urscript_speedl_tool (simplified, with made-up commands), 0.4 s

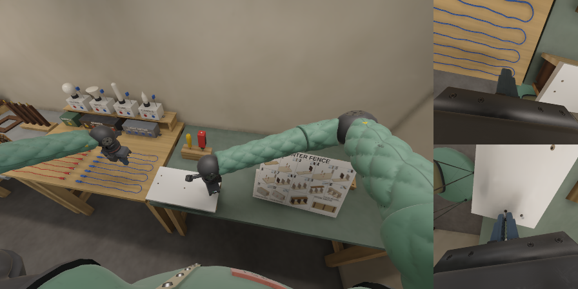R -22 695 356, 2 100 9, -33 -8 94, 6. L -463 679 495, 2 100 9, 98 0 -18, 0. Base. Camera 862, 0 74 68, 100 0 0

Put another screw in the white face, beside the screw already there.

right: speedl(in_tool([0.001, 0.001, 0.032, 0.00, 0.00, 0.00]), a=5)
right: rq_move(255)
left: speedl(in_tool([0.000, 0.000, 0.000, 0.00, 0.00, 0.00]), a=5)
left: rq_move(255)
set_base([0.000, 0.000, 0.000])
